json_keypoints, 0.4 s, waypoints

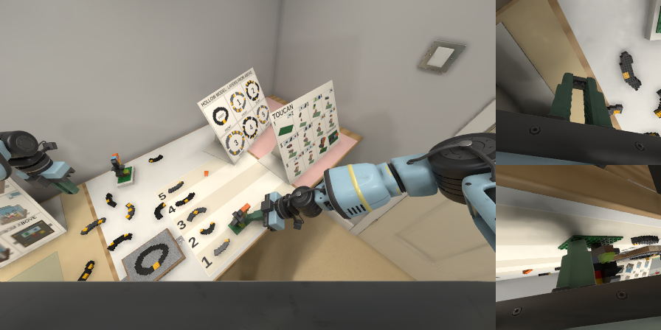R 417 -12 19, 9 74 -66, -99 12 0, 0. L 487 615 84, 0 1 -100, 3 -100 -1, 15. Base. Head 0 48. Camera 144 0 593, 67 0 -74, 0 -100 0
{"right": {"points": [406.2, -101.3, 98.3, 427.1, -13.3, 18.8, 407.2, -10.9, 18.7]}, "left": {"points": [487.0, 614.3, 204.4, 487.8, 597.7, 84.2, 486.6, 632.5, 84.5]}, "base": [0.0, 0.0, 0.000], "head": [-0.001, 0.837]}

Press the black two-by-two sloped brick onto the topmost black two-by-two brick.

{"right": {"points": [406.1, -101.0, 93.3, 427.1, -13.8, 12.8, 406.8, -11.3, 12.8]}, "left": {"points": [476.2, 528.4, 242.2, 474.1, 519.1, 122.1, 476.3, 539.0, 122.2]}, "base": [-0.1, 0.1, 0.000]}
